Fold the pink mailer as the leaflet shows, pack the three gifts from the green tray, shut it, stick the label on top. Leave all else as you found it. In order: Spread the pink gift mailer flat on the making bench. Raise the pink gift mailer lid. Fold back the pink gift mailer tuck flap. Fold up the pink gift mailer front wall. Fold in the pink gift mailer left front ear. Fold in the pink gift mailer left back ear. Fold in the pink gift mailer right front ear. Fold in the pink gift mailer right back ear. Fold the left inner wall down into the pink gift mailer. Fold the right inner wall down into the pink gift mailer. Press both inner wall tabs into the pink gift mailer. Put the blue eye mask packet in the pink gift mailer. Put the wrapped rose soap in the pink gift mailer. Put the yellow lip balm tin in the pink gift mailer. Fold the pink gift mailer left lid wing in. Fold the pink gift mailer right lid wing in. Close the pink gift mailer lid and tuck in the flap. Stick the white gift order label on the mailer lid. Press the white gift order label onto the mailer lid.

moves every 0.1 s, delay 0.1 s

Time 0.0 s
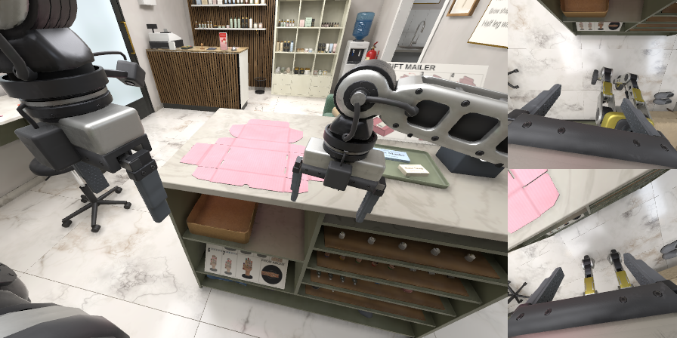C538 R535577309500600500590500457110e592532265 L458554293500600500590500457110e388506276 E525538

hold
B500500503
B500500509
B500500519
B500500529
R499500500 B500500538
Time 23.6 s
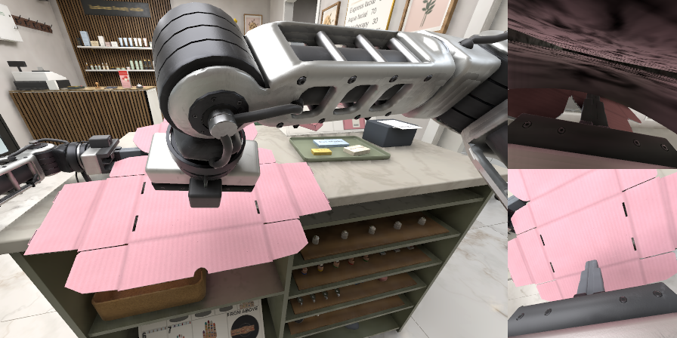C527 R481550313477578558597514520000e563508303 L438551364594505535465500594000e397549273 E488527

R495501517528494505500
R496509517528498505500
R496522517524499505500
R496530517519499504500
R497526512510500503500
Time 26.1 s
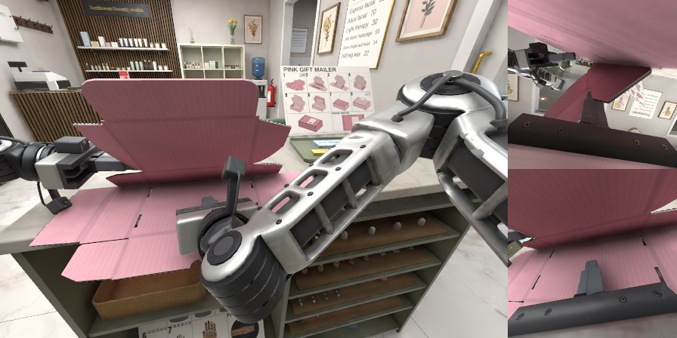C527 R478562325464529588593506536000e557517308 L447546333597514521479499598000e379545251 E488527

L504518484498501506500
L503514489
R500516500
R501516500
L501505500
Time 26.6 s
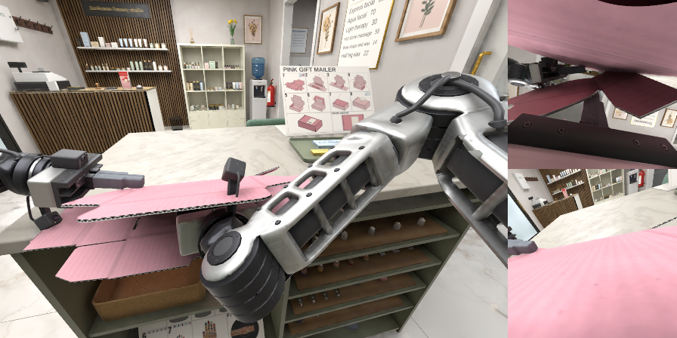C527 R478562325464530588593506536000e556518308 L449551326595521521479499598000e376545246 E488527

L498494511500502497500
L496482523501501492500
L493481534501500490500e514501528
L492484539501500491500e518499532
L491492543501499493500
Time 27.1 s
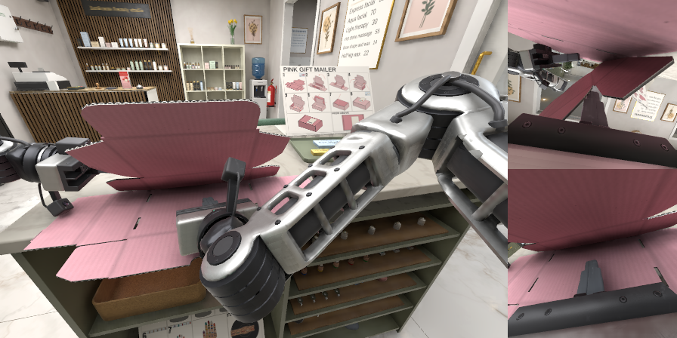C527 R478562325464530588593506536000e556518308 L448545334597512520480500598000e380546254 E488527

R501515500 L489501546500497495500
R501511501495500497500 L485511546495491495500
R501506501497500498500 L481517543488487495500
R500502502499500499500 L476509534474487491500
R500497501498500499500 L475496524460489486500
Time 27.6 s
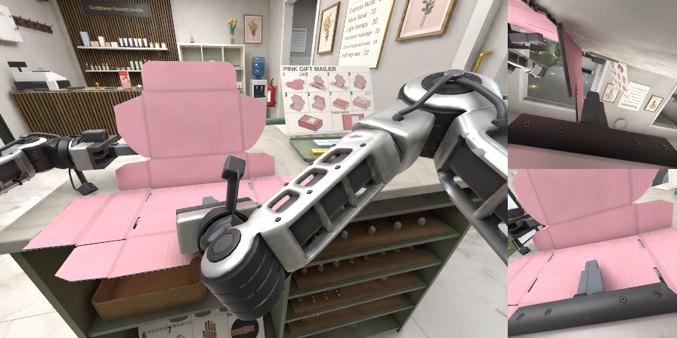C527 R478562325464530588593506536000e557517308 L441546357595503530470510595000e392547269 E488527

R503491496488499497500 L477486517455490482500
R505486493477498496500 L481482514455491481500
R506489497472497497500 L485478513456492480500
R506494504471495498500 L489476513456492479500
R506498509471495499500 L492475513456492478500
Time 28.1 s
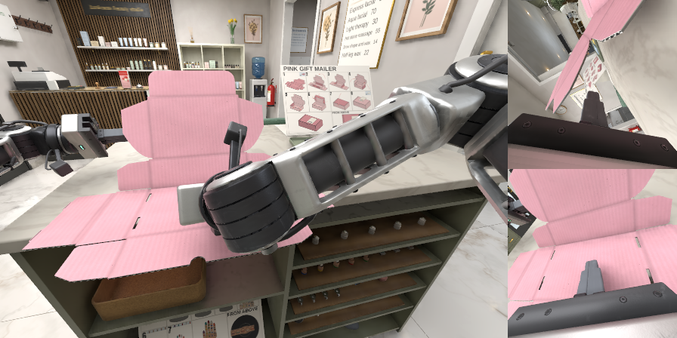C527 R480558324464555575593512536000e567513305 L430538367590504543473582550000e397541273 E488527

R505499511472495500500 L495473511457493477510
R504501512472495501500 L497472508458493476508
R504503513472496502500 L499470505458494475509e505479501
R504511512474496502500 L501469500458495475500
R504518510478496501500 L504468495458497474521
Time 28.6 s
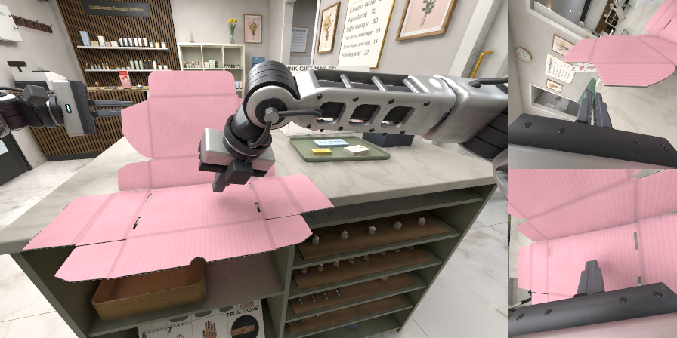C527 R483557330458584533589532532000e577519304 L427523372586504551513595470017e401531276 E488527

R503515505487498500500 L507470489459498473500
R501509501 L509472484459500474522
R501506499500500499500 L511477479459504475500
R501507500 L514484477460508477524
L516491474461511478500
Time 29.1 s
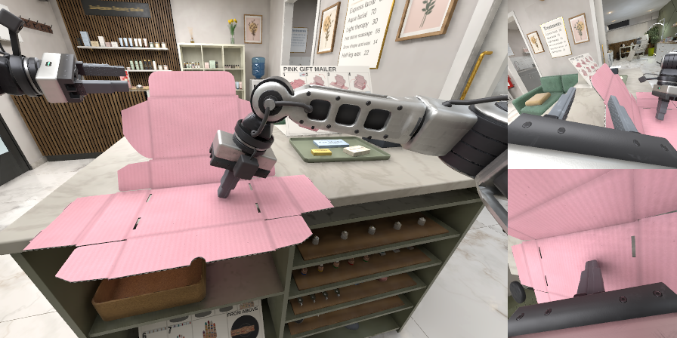C527 R484563333456589513588539528000e577525306 L431507365587504549545532417060e397522270 E488527

L515495474464511480500
L509498484478507488500
L503499495493503496500
hold
hold
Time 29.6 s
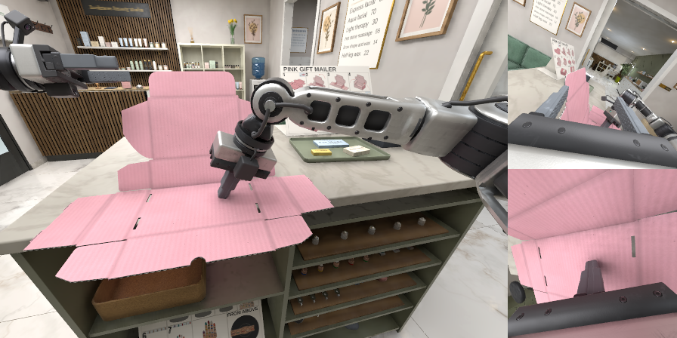C527 R484563333456589513587540528000e577525306 L437504355594500535534476409084e394520267 E488527

hold
hold
L502504511495499498518
L505507522490498497524
L512507522491499497500
L519505516495499498500
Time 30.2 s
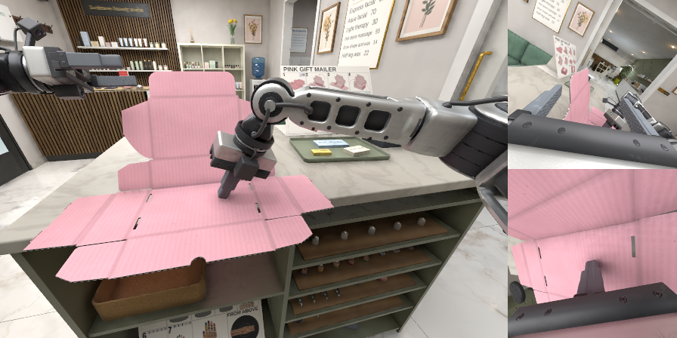C527 R484563333456589513587540528000e577525306 L438505360593500536534469411108e398521271 E488527

R501505500500500498500 L523502511498499499500e509497506
L524500507500500500466e507495503
L515498498502502501500
L505497490505505501460
L499496486507507502460
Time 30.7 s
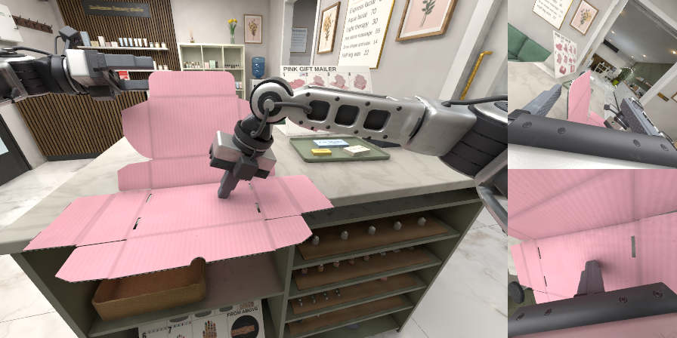C527 R484563333456589513588539528000e577525306 L449506364594500535533465412108e403520274 E488527

L500496485507508503460
L500495484507508502460
L500496485507507502460
L500498488506506501460
L501498490506504501467
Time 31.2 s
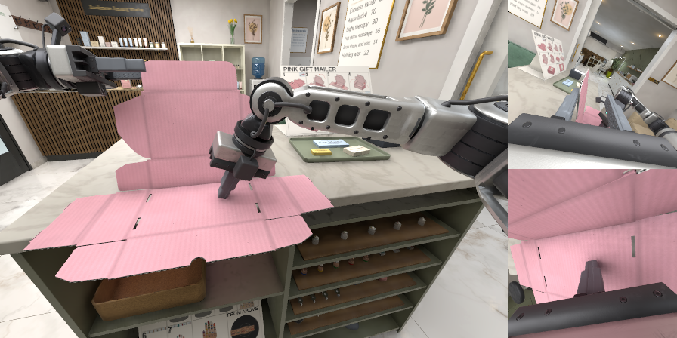C527 R484563333456589513588539528000e577525306 L449504356598500522522479405033e403520274 E488527

L501499488514502503500
L502499484524501505500
L502500483529500506500
L502501483530500506500
L502503483530501506500
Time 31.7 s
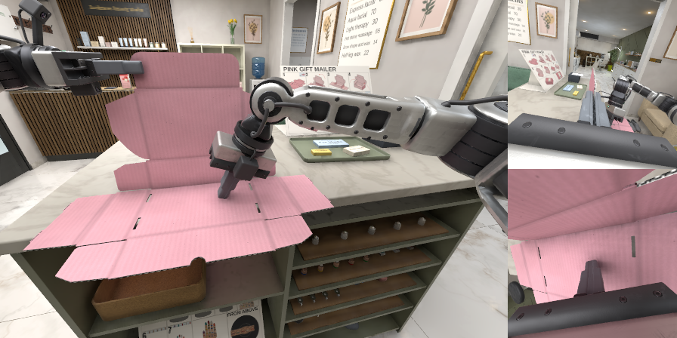C527 R484563333456589514588539528000e577525306 L450503348598500518518512402002e396520268 E488527

L502504484530500506500e485503485
L502505485530500506500
L501506485532500506500
L501510487539500507500
L501513489546500509500
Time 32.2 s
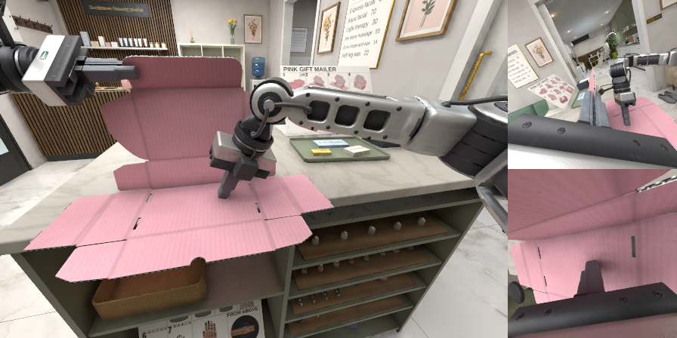C527 R484563333456589514588539528000e577525306 L452505339598500518514564424002e388523260 E488527

L500516493549501510500
L499517496550501509500e495515498
L498517499550501509500
L498517502549501510500
L497517505549501510500
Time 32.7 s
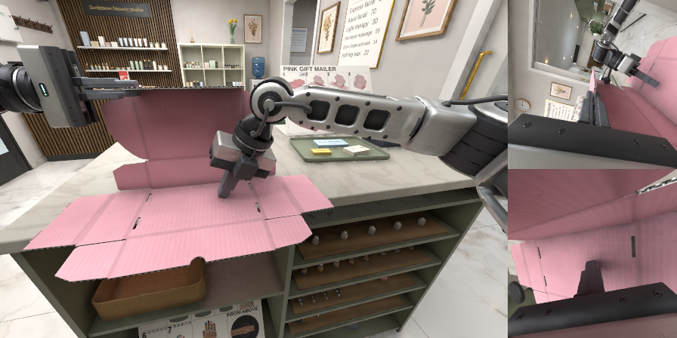C527 R484563333456589514588539528000e577525306 L452512335598500518499600504002e383531257 E488527

L497515506546501509500
L497510505529500505500
L498503502507500501510
L499496498481500496507
L499489495461500492510
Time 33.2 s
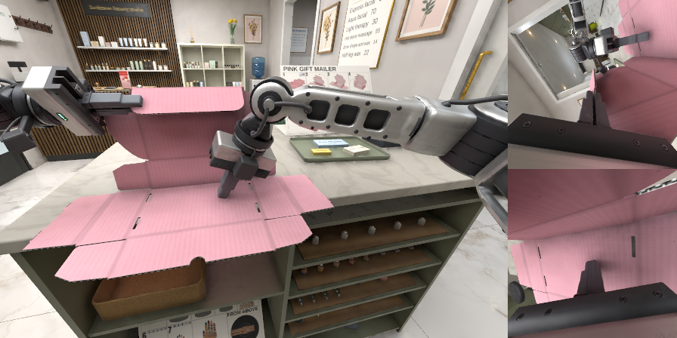C527 R484563333456589513588539528000e577525306 L452517337598501518488579560003e384537259 E488527

L497486496452500491500e498483493
L493485497451500491500e499482494
L480487497456500491500e498485492
L468490494466500494496
L472495485494502505500
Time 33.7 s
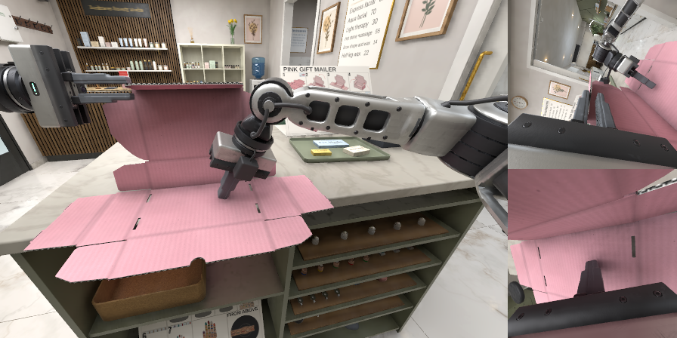C527 R484564333456589513588539528000e577525306 L448510335598500518503598483014e383530256 E488527

L485501476522505515500
L492504473534506519500
L491506473535506520491
L490505473535506521500
L493506473534507521500
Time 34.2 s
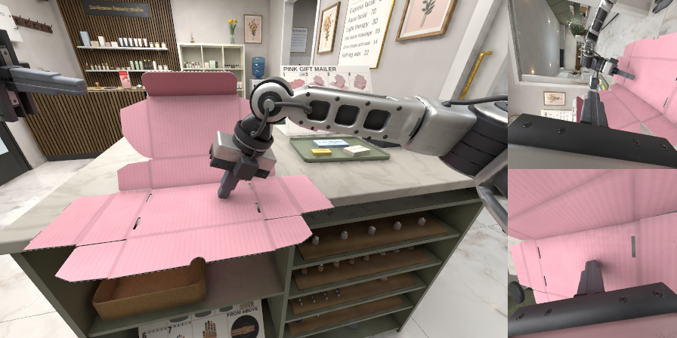C527 R484563333456589513588539528000e577525306 L438510323597519515479597514000e379528248 E488527

L503512473527511521500e495495484
L513519474519513522500
L518521475515513523500
L517521474515513524500
L517521475515514524500
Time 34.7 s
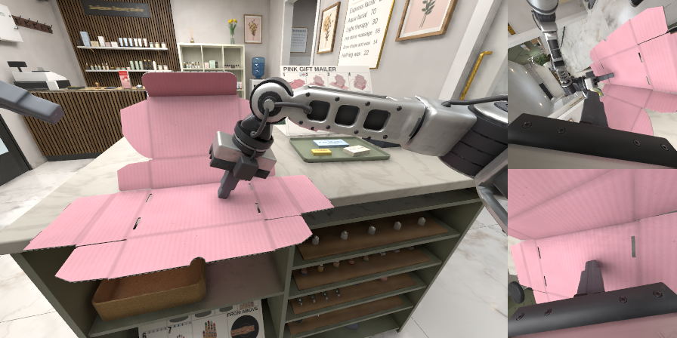C527 R484563333456589513588539528000e577525306 L441518308586550512454564562000e376525240 E488527

L516521476515514524500
L516522476515513524500
L516522477515513523500
L516523478514513524500e504487499
L515525479513512525500
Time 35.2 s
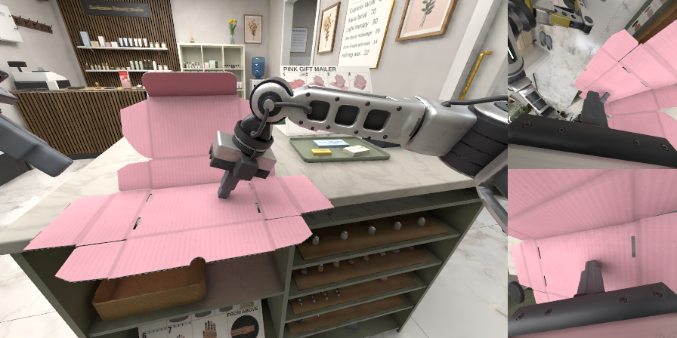C527 R484563333456589513588539528000e577525306 L450530294559580513454519587000e377521239 E488527

L515529482513512525500
L515534485512511525500
L514541492509508525500
L511546498506505523500
L509549503504502520500e523486531
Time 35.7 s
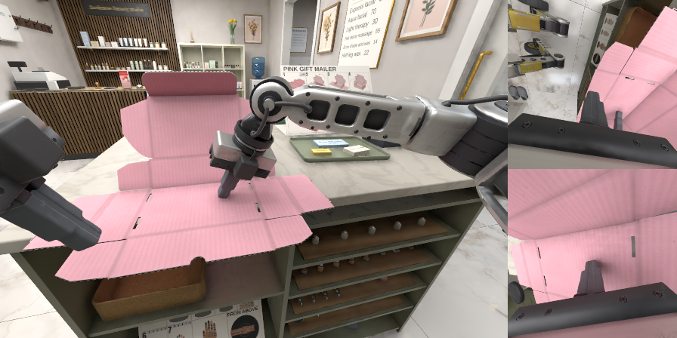C527 R484563333456589514588539528000e577525307 L458548285519595526474479594000e382513245 E488527

L507550505503500516500e525490532
R503507500499501499500 L504550507501500510500e519502529
R504509499499502498500 L501547507500500505500
R504509499 L500529504500500502500
hold
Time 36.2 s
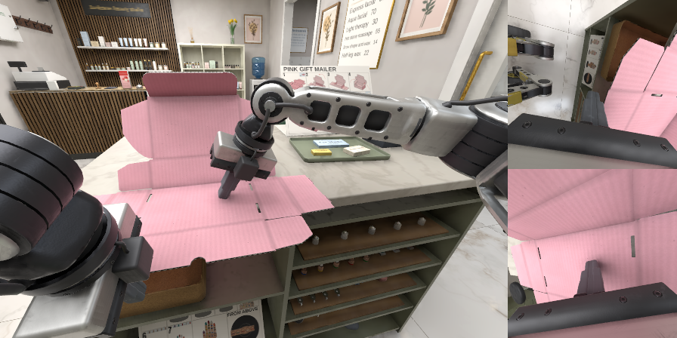C527 R484564333456589514588539527000e577525306 L461575287495595530483469594000e393512261 E488527

R503509499
L500500501500500500500
hold
L500500501
L500498504
L499495508
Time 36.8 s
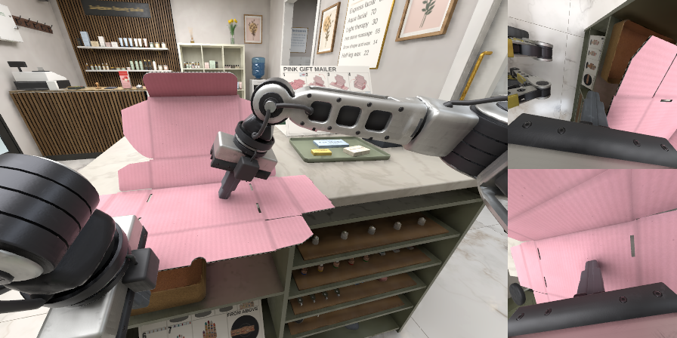C527 R484564333456589514588539526000e577525306 L461577288494595530483469594000e394513262 E488527

L499490506
L500485503499500500500
L500483503
L500482504499500500500
L499481505498500499500
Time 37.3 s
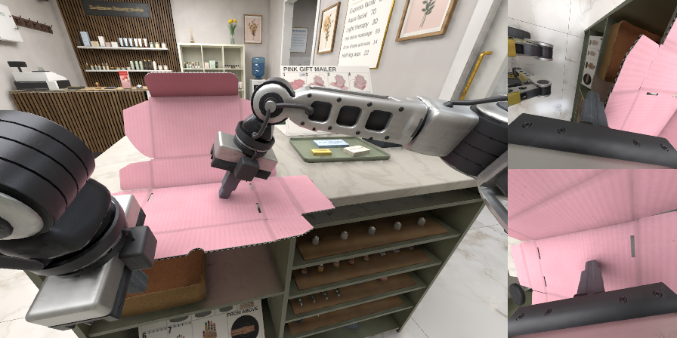C527 R485564333456589514588539526000e577525306 L461571290494596529483471594000e393511261 E488527

L499479507
L499479509499500500500
L499479511498500500500
L498479514498499499500e503493498
L497480516497499499500
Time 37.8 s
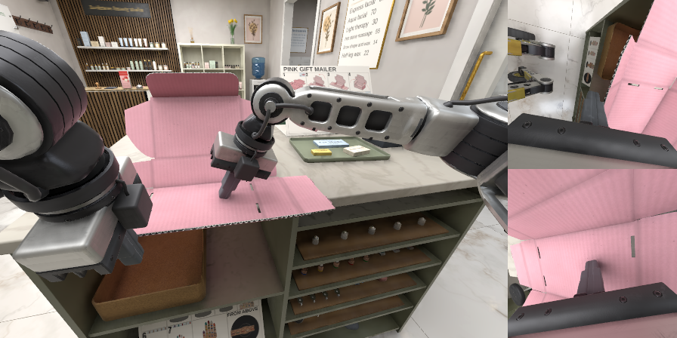C527 R484564333456589514588539526000e577525306 L460560294495597525483475595000e394509259 E488527

L497484519495500499500
L497488520492500498500
L496492520490500498500
L496496520490500498500
L496501520490500498500
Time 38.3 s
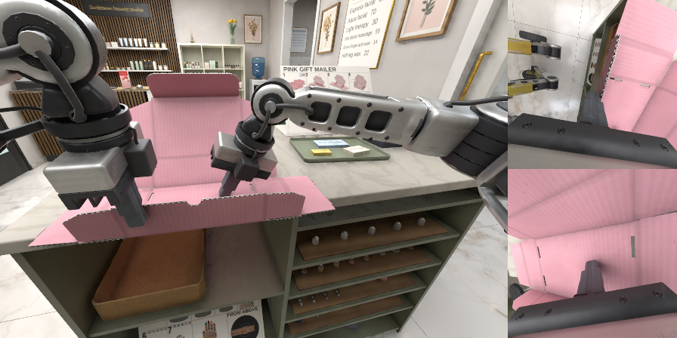C527 R484564333456589514588539526000e577525306 L458554303498599511482489598000e396508262 E488527

L497505521491500498500
L497509519495500499500
L497511516
L497512513
L498511510
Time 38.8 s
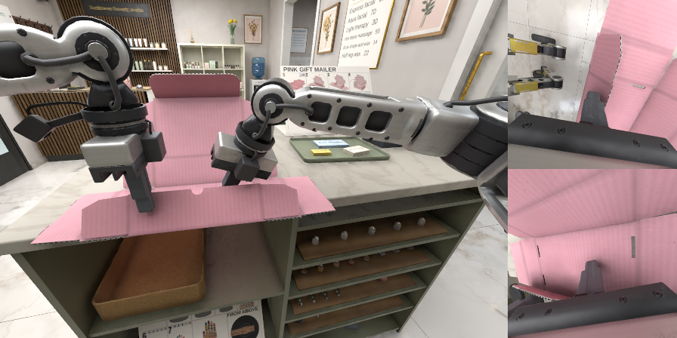C527 R485564333457589515588539526000e577525306 L457556312500600500482500598000e400512268 E488527

L498508506
L499505502
L500500496
L502494488
L503493482503500501500
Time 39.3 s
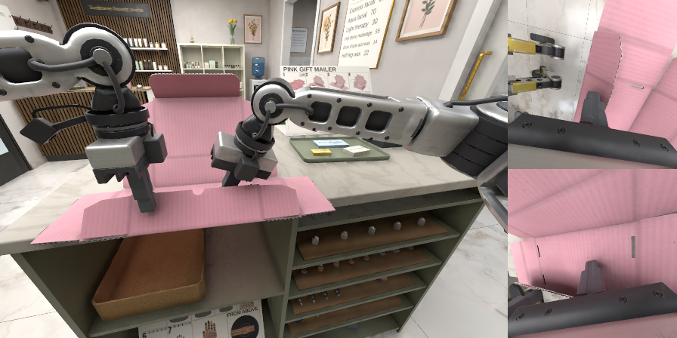C527 R485564333457589514588539526000e577525306 L457556312500600501482499598000e400512268 E488527

L504494480507500502500e492490486
L504497480509500502500e492489484
L503500481508502501500
L499505475498515500500
L496509470489530500500
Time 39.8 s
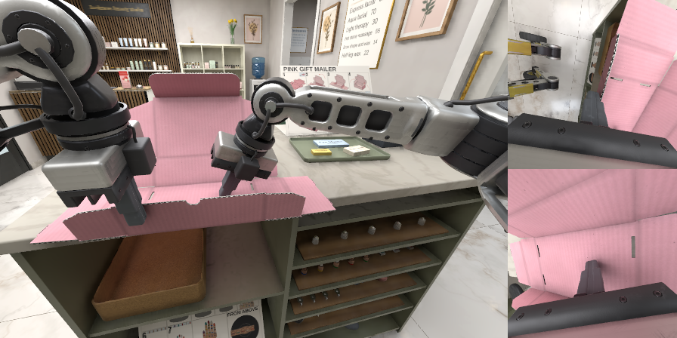C527 R485564333457589514588539526000e577525306 L458554301498599512486488598000e396508262 E488527

L493510477490539500500
L492509486496542499500
L491509492500542498500e487515493
L490509495501542498500e487515492
L489508498502542498500e487517492
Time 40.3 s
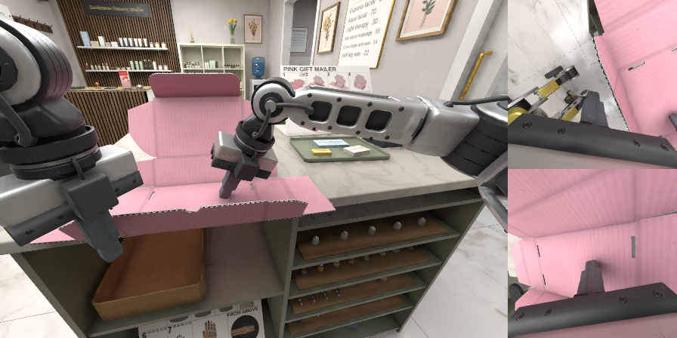C527 R485564333457589514588539526000e577525306 L454559291503600502557496582000e389516259 E488527

L489508500503542497500e488517491
L489508501503542497500e488516490
L489508502503539498500
L493505501502524499500
L498502501
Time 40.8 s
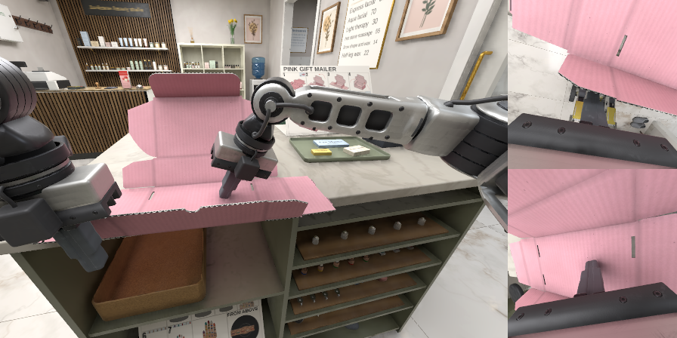C527 R485564333457589514588539526000e577525306 L448563291510599502597490521000e383525254 E488527

L500500501500501500500
hold
hold
L483501513500502500500
L468501526500504500500
L472501532499503500500
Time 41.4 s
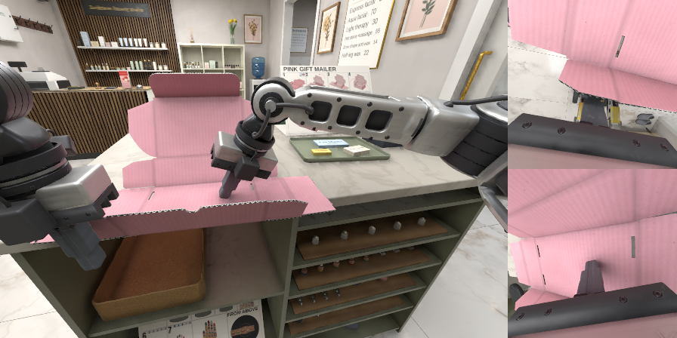C527 R485564333457589514588539526000e577525306 L445563294510599503598489517000e381527253 E488527

L485500534
L498500534
L508500533501500499500e515495521
L519500529501500496500
L526500522502500492500
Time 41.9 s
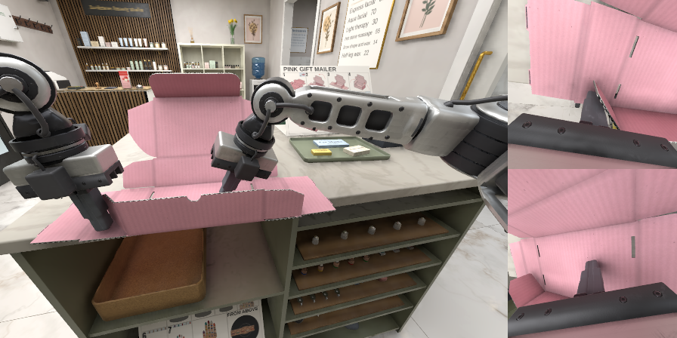C527 R485564333457589514588539526000e577525306 L439563311511599501598489514000e386528260 E488527

L529500513502500490500
L528499505502499491500
L527500497502500491500
L525500490502500492500
L521500484501500493500
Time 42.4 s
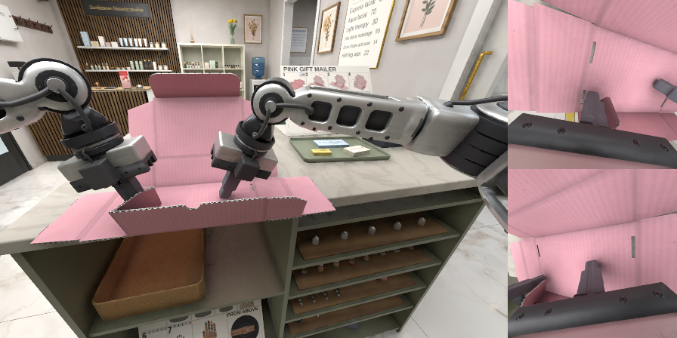C527 R485564333457589514588539526000e577525306 L454563317527596504595473513000e390530265 E488527

L517499481500500495500
L509499487
L502499498500500499500
L492498518502500500500
L484496535504500500500e505497505
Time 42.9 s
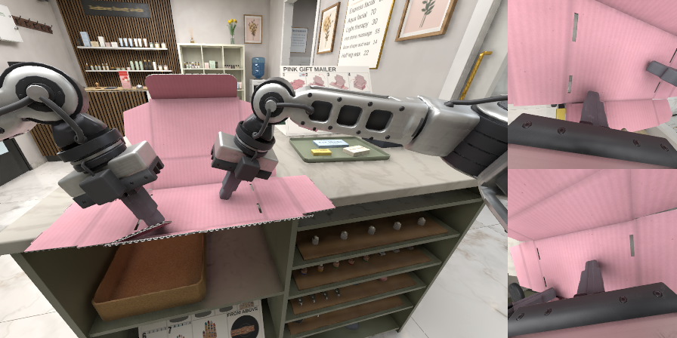C527 R485564332457589514588538526000e577525306 L460563310534594506593466513000e388531264 E488527

L481491539507501497500
L478486535510501493500
L469485525509501492500
L462485515507501493500
L458486507506501493500
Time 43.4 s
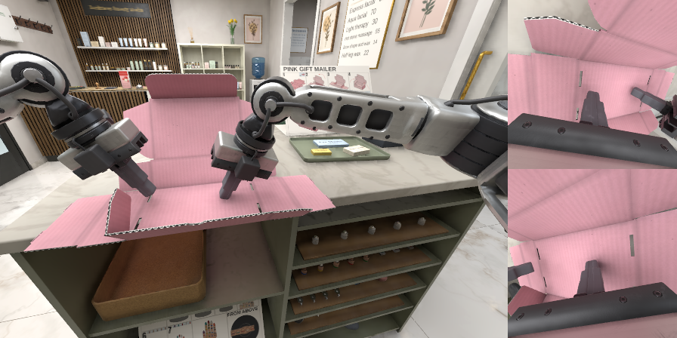C527 R485563332457589514588539526000e577525306 L449556328541589517590457507000e387532263 E488527

L456487503505501493500
L456487501505501493500
L459488504504501493500
L472492520503501495500
L487495538501501497500e518492526
